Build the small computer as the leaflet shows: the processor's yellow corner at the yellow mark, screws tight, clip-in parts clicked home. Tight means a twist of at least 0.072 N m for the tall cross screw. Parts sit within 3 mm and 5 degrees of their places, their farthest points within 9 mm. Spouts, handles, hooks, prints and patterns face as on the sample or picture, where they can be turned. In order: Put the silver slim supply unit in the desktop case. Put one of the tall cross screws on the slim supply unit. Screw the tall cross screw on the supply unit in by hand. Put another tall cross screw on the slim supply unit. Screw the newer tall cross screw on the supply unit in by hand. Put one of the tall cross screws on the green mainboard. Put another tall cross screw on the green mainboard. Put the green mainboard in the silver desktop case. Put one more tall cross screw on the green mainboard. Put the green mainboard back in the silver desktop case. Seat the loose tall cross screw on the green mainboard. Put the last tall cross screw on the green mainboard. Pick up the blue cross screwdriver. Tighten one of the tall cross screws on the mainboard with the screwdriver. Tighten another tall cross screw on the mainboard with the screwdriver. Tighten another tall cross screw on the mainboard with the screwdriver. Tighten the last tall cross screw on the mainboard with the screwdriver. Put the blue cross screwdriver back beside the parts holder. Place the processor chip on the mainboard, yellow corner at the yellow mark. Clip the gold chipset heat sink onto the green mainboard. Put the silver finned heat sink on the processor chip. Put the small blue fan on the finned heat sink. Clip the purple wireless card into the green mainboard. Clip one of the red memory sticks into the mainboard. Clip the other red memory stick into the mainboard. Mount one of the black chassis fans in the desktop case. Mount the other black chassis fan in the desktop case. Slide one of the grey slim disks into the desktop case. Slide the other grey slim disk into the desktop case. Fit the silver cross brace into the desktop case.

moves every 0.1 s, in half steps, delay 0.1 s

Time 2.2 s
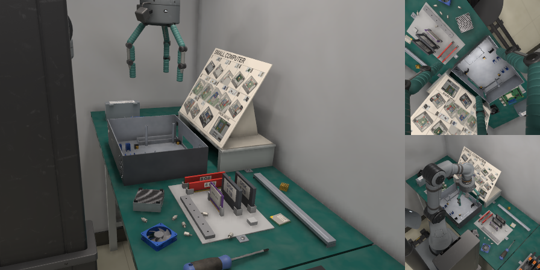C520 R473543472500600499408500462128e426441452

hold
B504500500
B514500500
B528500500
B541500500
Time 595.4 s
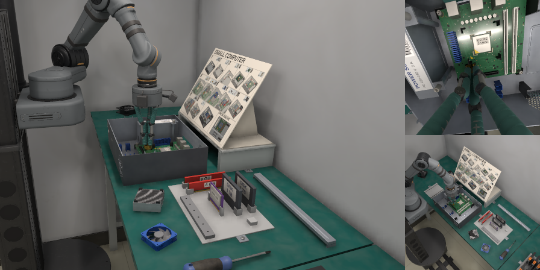C520 R457609523500600500581500442009e422493541

R505458464497484499540
R511458431496474500540
R514462402496466501540
R517464381496460501540
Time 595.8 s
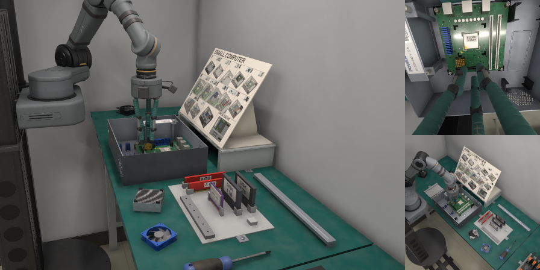C520 R459600513500600498589499454029e420490540

R518466374494458502540
R518466372493458503540
R518468372494458502540
R517470377494458502535
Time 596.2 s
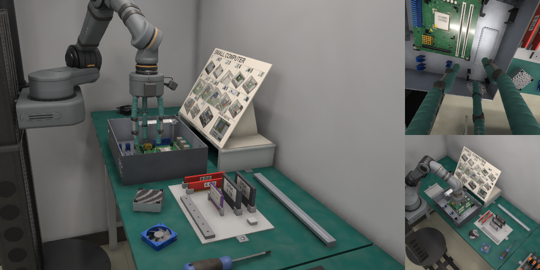C520 R463593486499600495598500483065e426491528

R515474382494460502500e527522438
R515480388494464502500e528530435
R515488393494466502500e531528432
R514498402494470502500
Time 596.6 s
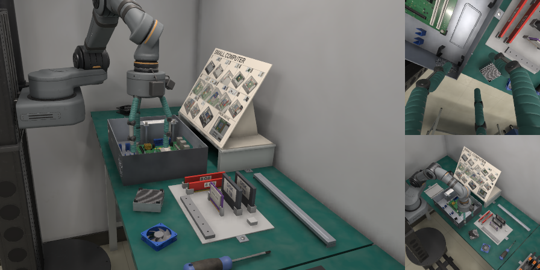C520 R466587461499600492599502511095e432496513

R512508413496474501500
R511518425496476501500
R510526434494476500500
R509536447494478500500
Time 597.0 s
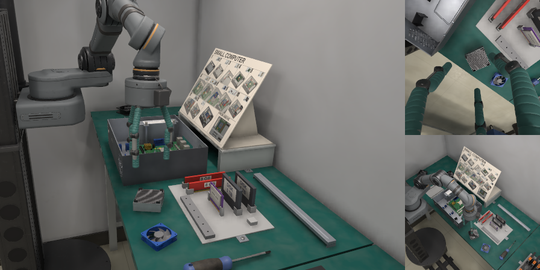C520 R469590443499599490595504530095e439502499

R505544459496480501500
R504552468496482501500
R504556477496484501500
R502554488498488501500
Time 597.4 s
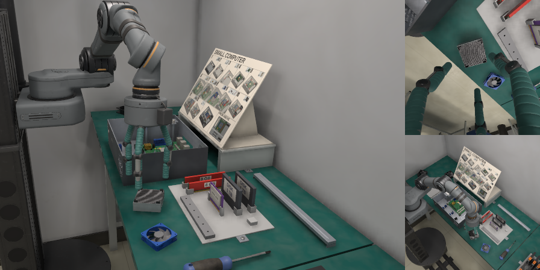C520 R470600434499599487590507544095e441508492

R500544496498492501500
R499526498
hold
R500500500499500498500
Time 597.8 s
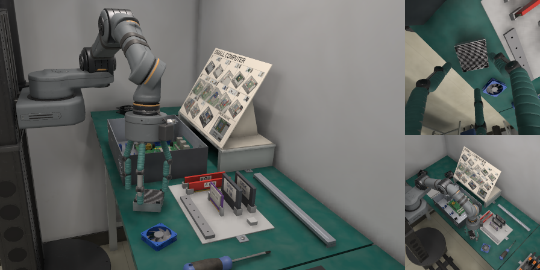C520 R470607433499599487587508548095e443513489

hold
hold
R507516501
R512532504
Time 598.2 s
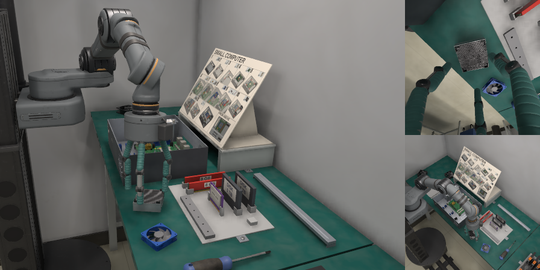C520 R471607433499599486587507548095e442513490

R510536503
R504526500
R500512500
hold
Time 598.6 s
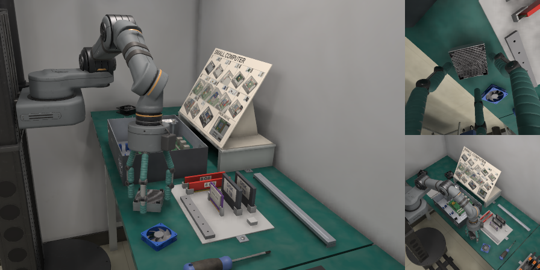C520 R472614433499599486587507548095e444516488

hold
R500502500500498500479
hold
R500500500500500500500
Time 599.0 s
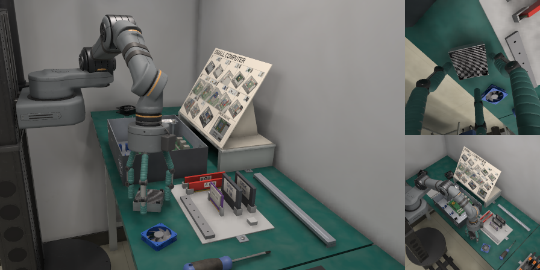C520 R472614434500599486587507549093e444517489

hold
hold
hold
hold
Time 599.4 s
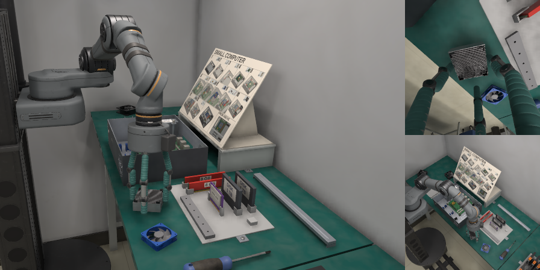C520 R472614434500599486587507549082e444517489

hold
R499482498
R498462501
R500442506500498500500
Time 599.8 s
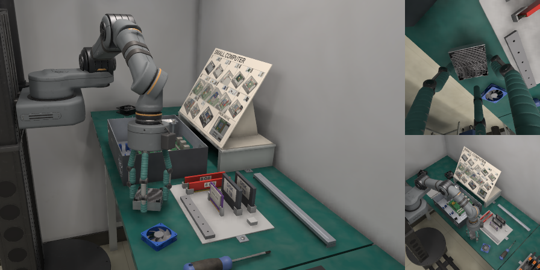C520 R472612433500599486587507549082e444516489

R500432511500494500500
R503430518500492500500e489464522
R502436527502494499500e490468528
R502444538502494499500
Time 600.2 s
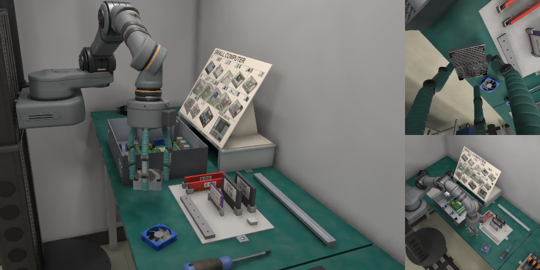C520 R472598437501599486585507552082e442508493

R501450545501492502500
R503458557501490502500
R505462567501490502500
R505470578500492500500
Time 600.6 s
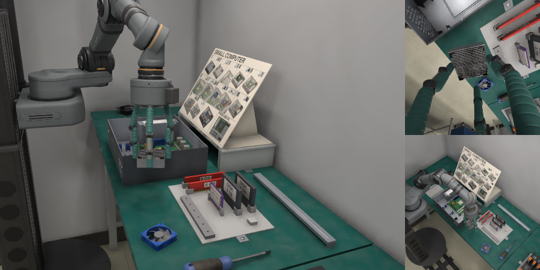C520 R473588447501599486582507557082e439501502

R504476585502492499500
R504484589503490501500
R505490593501490502500
R507498603501488502500
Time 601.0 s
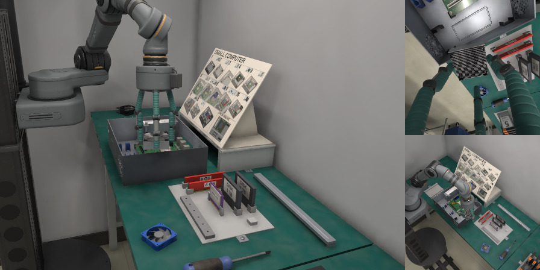C520 R473584465503599486577507563082e435494515

R507502614503488501500
R507506618503488501500
R506508616500488500500
R506514605500488500500
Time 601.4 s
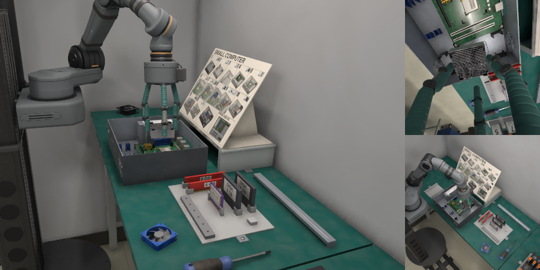C520 R475585489503599486572507570082e430490530

R506520595503488501500
R505528582503488501500e488510535
R504536569502490499500e492510529
R502542553500492500500e504510520
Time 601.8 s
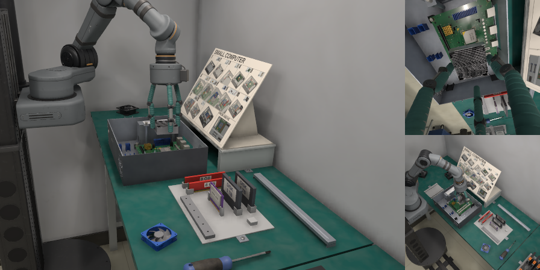C520 R476590509504599487565507576082e426489541

R503546540500494500500e505518513
R503544523502494499500e512516502
R500538511502496499500e514514497
R500522504e509508496
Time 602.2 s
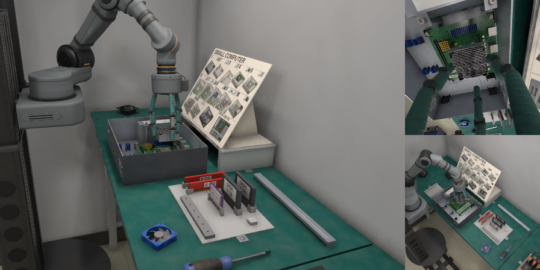C520 R476599516506599487562507579082e428492544

R501508502e504504499
Re497504499
hold
hold
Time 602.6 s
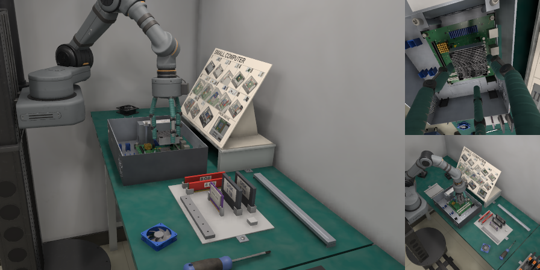C520 R476601516505599488561507579082e428494543

R496500500500498500500
R491504499
R493512499
R497520499501500502500
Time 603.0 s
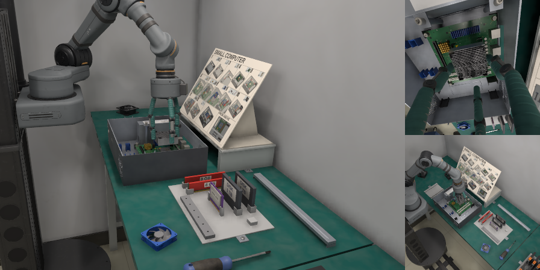C520 R475602516506599487561507579082e428494543

R500526500
R500524500
R497518499
R497512499
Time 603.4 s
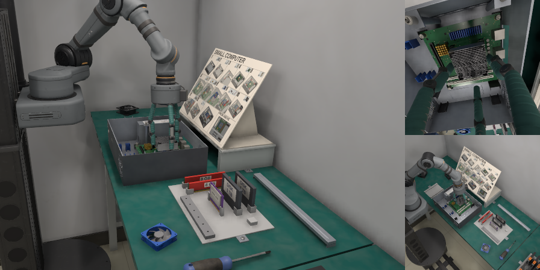C520 R475607516505599488560507579082e430496542

R500506500
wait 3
R498502501
hold
hold
R500504500
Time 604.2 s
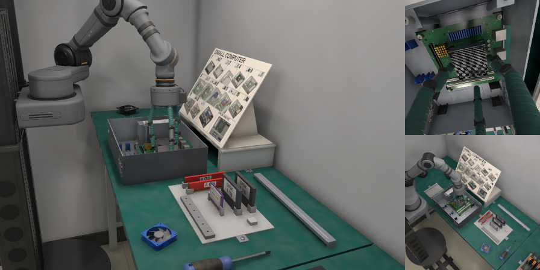C520 R475609516505599488560507579082e431497542

R499510498
R497514499
R497518499498500501500
R498524501
R498528501
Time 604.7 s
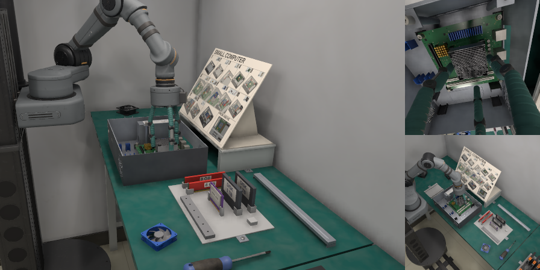C520 R475609516505599488561507579082e431497542

R497532499
R497534499
R497534499
hold
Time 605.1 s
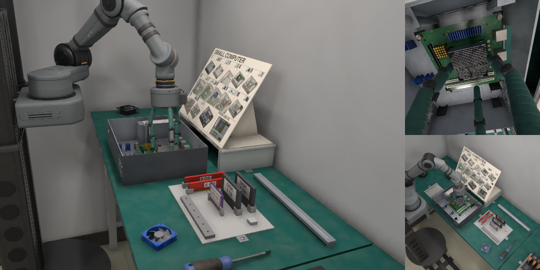C520 R475610516505599489561506579083e432498541

hold
hold
hold
R497512499498500501500
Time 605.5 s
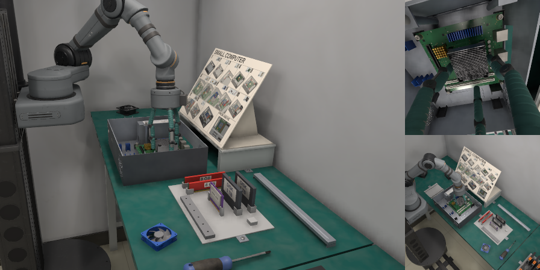C520 R475611516505599489561506579082e432498541

R499502498498500501510
R499500498500500500509
hold
hold
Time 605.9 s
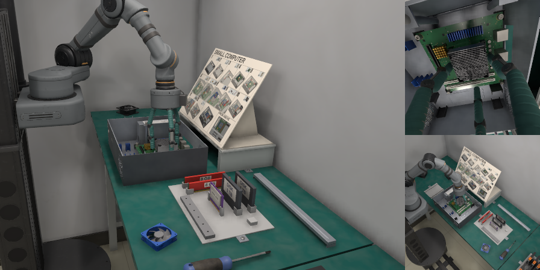C520 R475611516505599489561506579090e431498541

hold
hold
R500484500
R500466500
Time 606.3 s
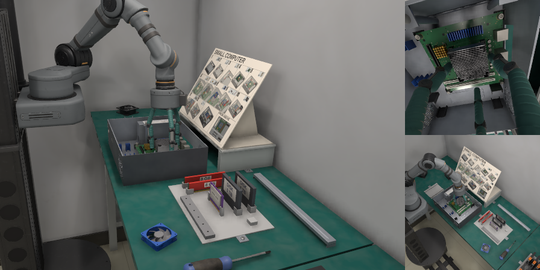C520 R475610516505599489561506579091e431498541

R500454500500498500500
R500450496498498501492
R503446486498496501500
R504444477499494498500
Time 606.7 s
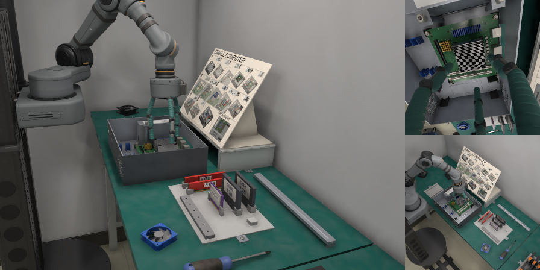C520 R475600515505599488560507580087e428493543

R503450464499494498500
R505458453499494498500
R507468437497494499500
R508476423497492499500
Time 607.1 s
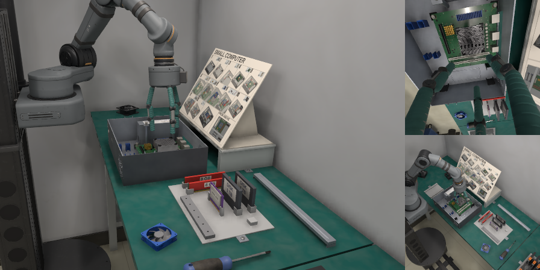C520 R476590507507599487556506583083e426489541

R509484415497492499500
R508492406497492499500
R509500395497490497500
R511506382497490497500e524528432
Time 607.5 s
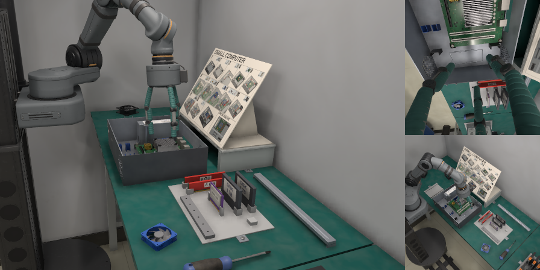C520 R478587488509599486551507586083e429490532

R512510374497490497500
R511514373495488498500
R513518372494488496500
R511518373494488496500
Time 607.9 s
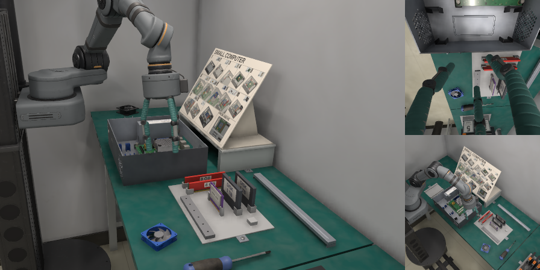C520 R481589461511598485543509590083e435496516

R511518371494488496500
R513518372494488496500
R513518372494488496500
R514518374493488494500
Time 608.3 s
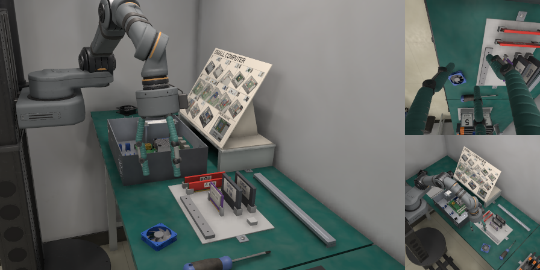C520 R484593434514598484535510593083e441505496

R512522381493488494500e513556409
R512528392494488496500e509554416
R511538414494490496500e507548431
R508544434494492496500e503546449
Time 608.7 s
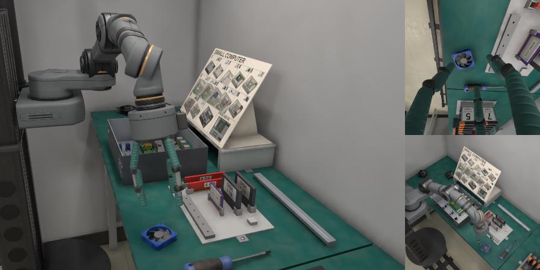C520 R486599410518597482527512595083e445515475

R508542462
R506538483497496497500
R505524496
hold
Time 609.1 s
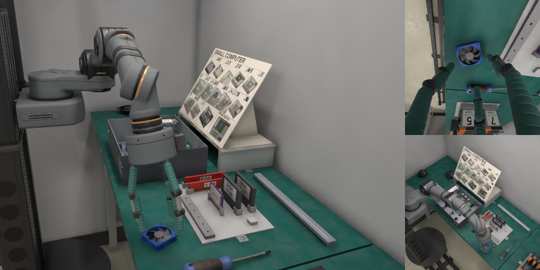C520 R487607402520596481524514596083e446523467

hold
hold
hold
hold
R497512499
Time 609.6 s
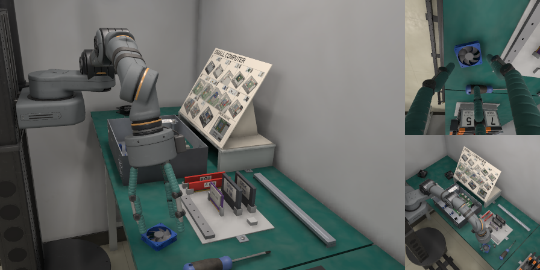C520 R487607402520596481524514596083e446524467

R497524499501502502500
R497532499
R500530500
R500524500
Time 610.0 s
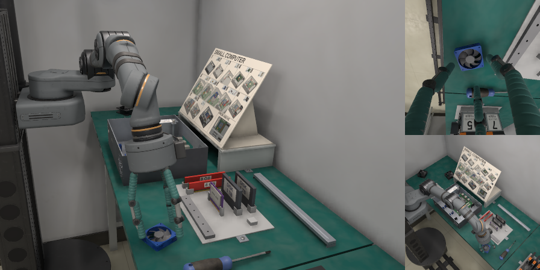C520 R487611402519596481524514596083e446526466

R500516500
hold
R500502500
hold
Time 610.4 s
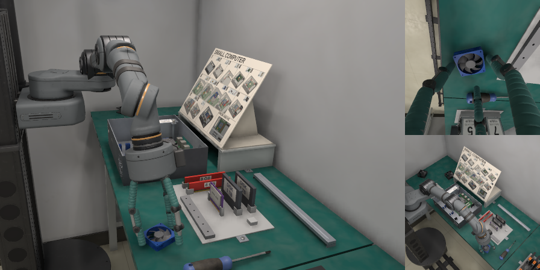C520 R487615402519596481524514596083e446528466

R500500500500500500480
hold
hold
hold
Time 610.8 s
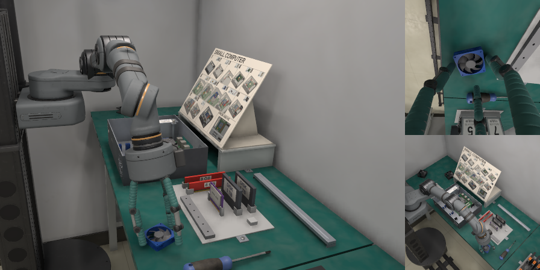C520 R487615402519596481524514596077e446528466

hold
hold
R500500500500500500492
hold
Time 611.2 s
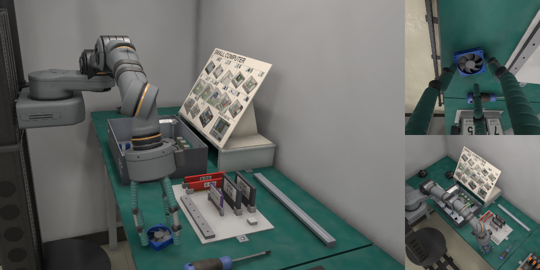C520 R487615402519596481524514596070e446528466

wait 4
R500480500
R501460502
R500444504502508499500
R498438512504516500500
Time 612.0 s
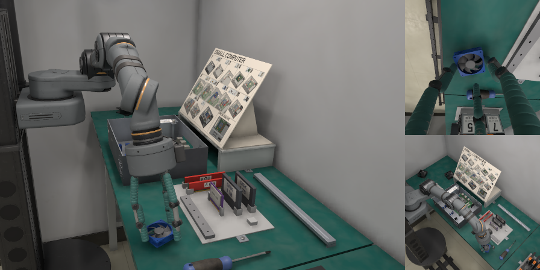C520 R487611402520596481524514596070e446526466

R497434520505524502500
R496436532507528501500
R494444543507530501500
R492452551507532501500
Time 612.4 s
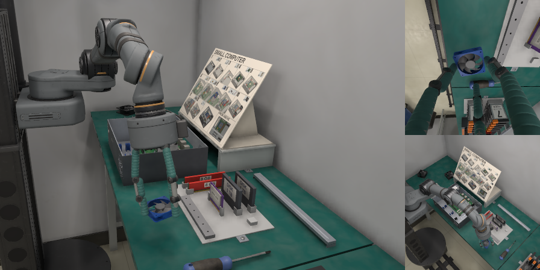C520 R486598406516597481540511591070e446517471

R492460561508534503500
R489466574508536503500
R486470590508542503500e495470573
R485474603506546504500
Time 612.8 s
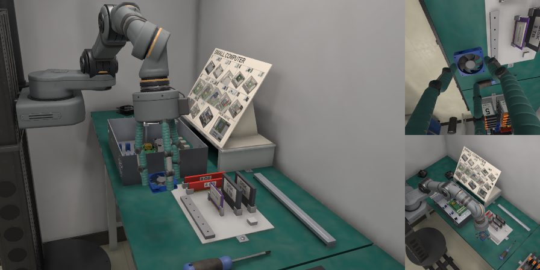C520 R484588419511598482561508579070e445509481

R485484612507548506500
R482492617507550506500
R481498620506552504500
R482502626504552505500
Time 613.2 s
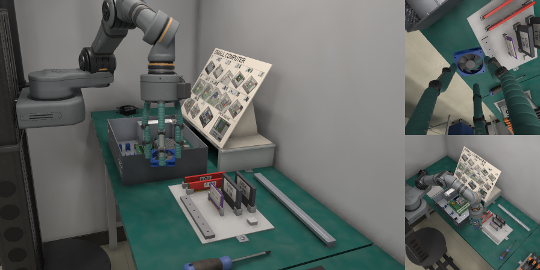C520 R480584441503599483585507553070e443503500

R481506630502554506500
R481508635503556507500
R480508637500556506500e485492580
R480508637499556507500
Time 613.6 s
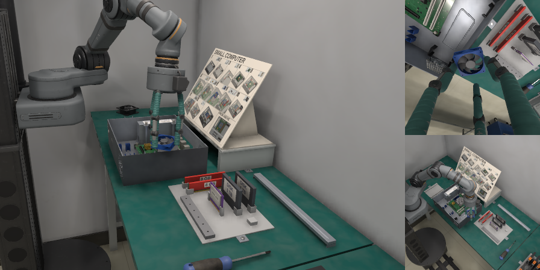C520 R476585469494599485598508516070e439497518

R481508639499556507500
R482510637497556508500
R484516625497554508500
R485520612496550506500
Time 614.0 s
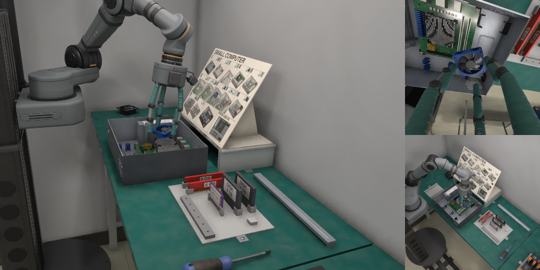C520 R472587498484598487596512474070e435496535

R486528588495542504500
R489536565495536504500
R494542539497526503500
R499538520499518503500
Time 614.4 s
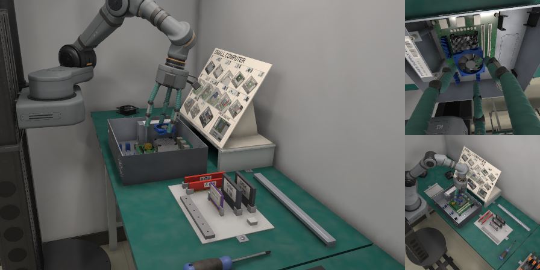C520 R468592517477597489582513445070e435498543

R499524509
hold
hold
hold
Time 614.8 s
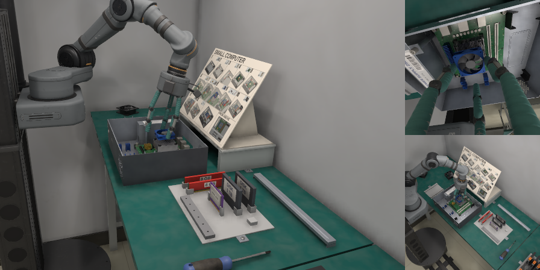C520 R468598520474596490577514438070e438500544

R503502497498500501500
R506504493498498501500
R505514496
R501524497
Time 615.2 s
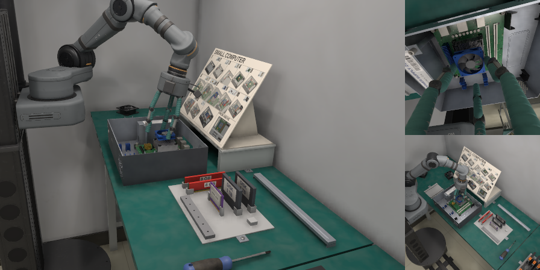C520 R469598519474596489578514439070e438501544

R500524500e504516499
R500516500e499514498
hold
hold
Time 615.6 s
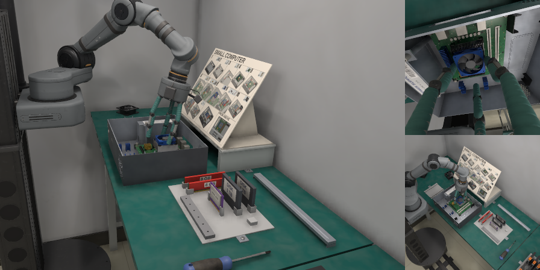C520 R469603519474596489578514439070e439504543

hold
hold
R499502498
R499506498
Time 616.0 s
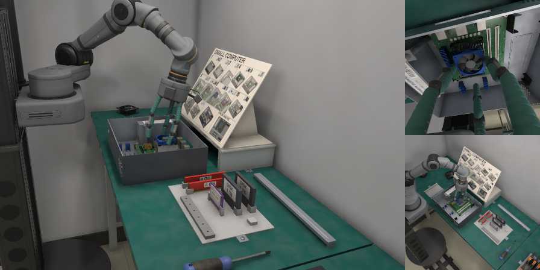C520 R469603519475596489578514439070e439504543

R499510498
R499512498
R499516498
R499520498
